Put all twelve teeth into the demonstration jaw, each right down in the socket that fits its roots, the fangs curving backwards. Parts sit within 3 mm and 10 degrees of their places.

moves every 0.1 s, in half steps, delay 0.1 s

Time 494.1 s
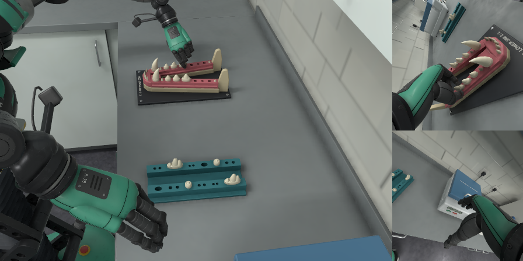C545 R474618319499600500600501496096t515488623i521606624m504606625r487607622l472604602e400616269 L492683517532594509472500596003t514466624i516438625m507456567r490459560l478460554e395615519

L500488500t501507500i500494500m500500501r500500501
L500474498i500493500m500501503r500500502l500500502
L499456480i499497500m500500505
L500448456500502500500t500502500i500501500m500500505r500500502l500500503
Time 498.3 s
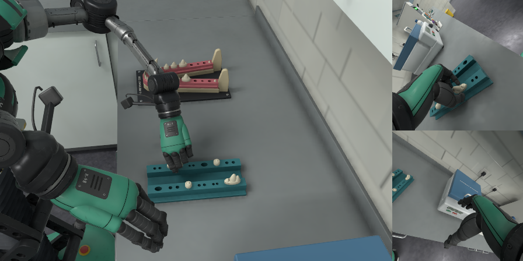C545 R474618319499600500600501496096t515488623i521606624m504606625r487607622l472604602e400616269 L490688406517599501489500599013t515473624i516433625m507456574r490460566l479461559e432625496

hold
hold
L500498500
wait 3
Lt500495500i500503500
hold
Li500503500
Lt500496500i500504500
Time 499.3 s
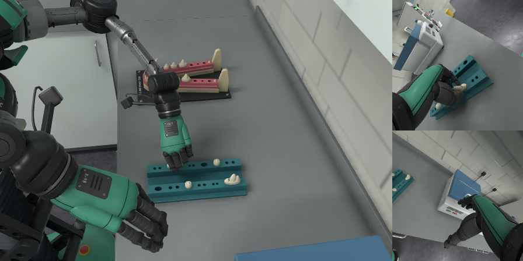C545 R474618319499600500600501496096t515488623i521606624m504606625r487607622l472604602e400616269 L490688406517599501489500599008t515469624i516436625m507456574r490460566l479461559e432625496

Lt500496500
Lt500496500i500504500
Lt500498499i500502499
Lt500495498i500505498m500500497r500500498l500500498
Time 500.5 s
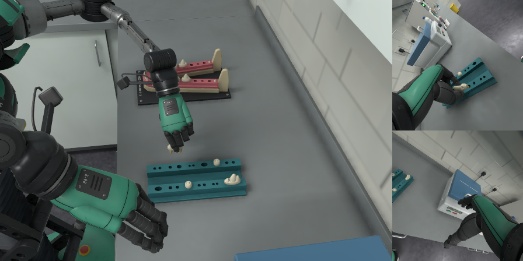C545 R474618319499600500600501496096t515488623i521606624m504606625r487607622l472604602e400616269 L490673412517598503478500598004t515467625i516439625m507456568r490460560l479460554e429619500

L506480544500462500500
L506486542500462500500
L506488542500460500500
L506490542500460500500r499499499l500500499
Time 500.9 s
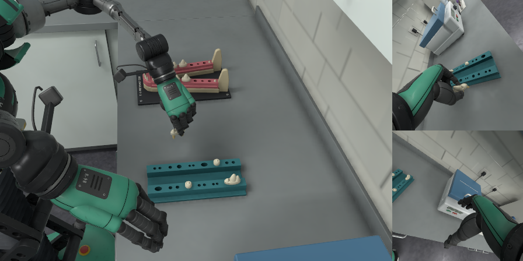C545 R474618319499600500600501496096t515488623i521606624m504606625r487607622l472604602e400616269 L492669422516598508452501588004t515466624i516438625m507456567r490459560l478459554e423616506

L506490542500462500500
L506492542500462500500e483488511
L506494542502462500500
L506494542502462500500
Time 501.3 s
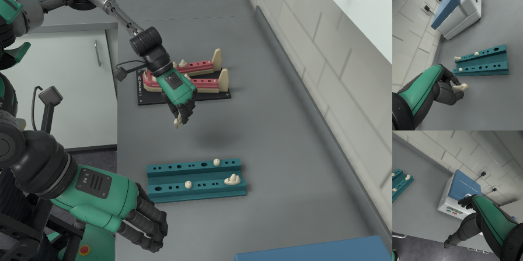C545 R474618319499600500600501496096t515488623i521606624m504606625r487607622l472604602e400616269 L493667431513598512430501571004t515466624i516438625m507456567r490458559l478459553e419615509

L506496544500460500500
L506496544500460500500
L506496542500462500500
L506496542500462500500
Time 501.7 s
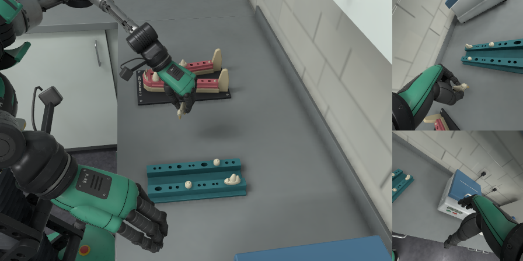C545 R474618319499600500600501496096t515488623i521606624m504606625r487607622l472604602e400616269 L494666440509598515413500549004t515466624i516438625m507456567r490458559l478459553e415614511

L506496542500462500500
L506496542500462500500
L506498544500462500500
L506498544500460500500
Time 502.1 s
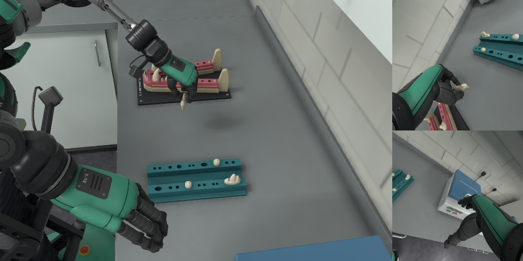C545 R474618319499600500600501496096t515488623i521606624m504606625r487607622l472604602e400616269 L495666449505599516403501524004t515466624i516438625m507456567r490458559l478459553e414614512

L506498544502460500500
L506498542502462500500
L506500542500462500500
L506500542500462500500e504494498
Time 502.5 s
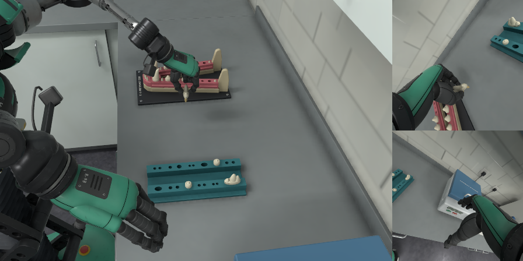C545 R474618319499600500600501496096t515488623i521606624m504606625r487607622l472604602e400616269 L496665458500598517400500496004t515466624i516438625m507456567r490458559l478459553e413614512

L506500544500462500500
L506498544500462500500
L506498542500462502500
L506498542500462500500
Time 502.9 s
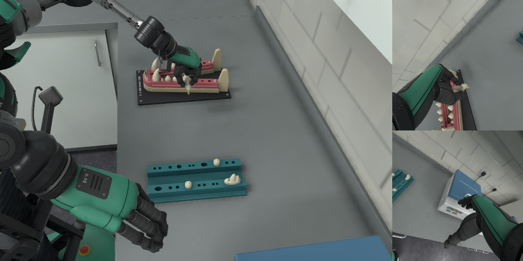C545 R474618319499600500600501496096t515488623i521606624m504606625r487607622l472604602e400616269 L497665467495599516405500469004t515466624i516438625m507456567r490458559l478459553e414613512

L506500542502460500500
L506502544502460500500
L506500544500462500500
L506500544500462500500
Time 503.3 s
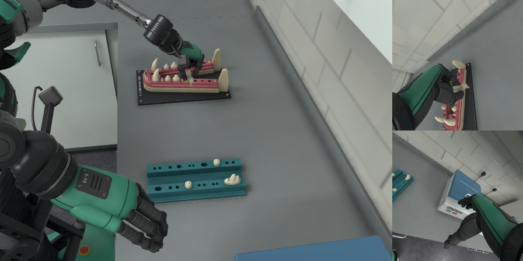C545 R474618319499600500600501496096t515488623i521606624m504606625r487607622l472604602e400616269 L498666477490599514419500441004t515466624i516438625m507456567r490458559l478459553e416614511

L506500544500462500500
L506500544500462500500
L506500544500462500500
L506502544500462500500e514496491
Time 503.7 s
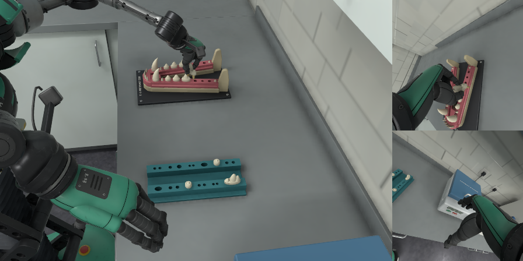C545 R474618319499600500600501496096t515488623i521606624m504606625r487607622l472604602e400616269 L499666485487599511435500424004t515466624i516438625m507456567r490458559l478459553e418614509

L506504544500462500500e514494491
L506502544500460500500
L504502542500460502500
L504502544500462500500
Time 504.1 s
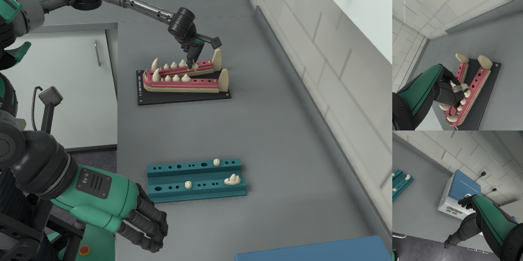C545 R474618319499600500600501496096t515488623i521606624m504606625r487607622l472604602e400616269 L500666494484599507459500409004t515466624i516438625m507456567r490458559l478459553e421614508

L504504544502462500500
L506506544502462500500
L506506544500462500500
L506506544500462500500
